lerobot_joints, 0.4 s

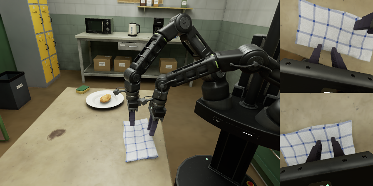R joints 24 24 -5 105 -23 44 -156, 449 -424 72, 0 0 -100, -60 -80 0, 30. L joints -56 73 -5 63 -11 52 23, 432 -303 71, 12 -9 -99, -60 -80 0, 30. Torso joints 519. Camera 977 112 618, -66 -61 -44, -69 72 4
{"right_j1.pos": 24.1, "right_j2.pos": 23.7, "right_j3.pos": -4.7, "right_j4.pos": 105.3, "right_j5.pos": -23.0, "right_j6.pos": 43.8, "right_j7.pos": -155.7, "right_grip.pos": 27, "left_j1.pos": -55.8, "left_j2.pos": 72.8, "left_j3.pos": -5.3, "left_j4.pos": 63.4, "left_j5.pos": -11.4, "left_j6.pos": 52.4, "left_j7.pos": 23.4, "left_grip.pos": 27, "t1.pos": 519.2}

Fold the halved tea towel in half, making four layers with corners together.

{"right_j1.pos": 19.4, "right_j2.pos": 28.3, "right_j3.pos": -3.6, "right_j4.pos": 100.3, "right_j5.pos": -23.8, "right_j6.pos": 45.9, "right_j7.pos": -149.8, "right_grip.pos": 27, "left_j1.pos": -58.2, "left_j2.pos": 76.2, "left_j3.pos": -4.8, "left_j4.pos": 57.4, "left_j5.pos": -11.0, "left_j6.pos": 55.5, "left_j7.pos": 25.5, "left_grip.pos": 27, "t1.pos": 519.2}
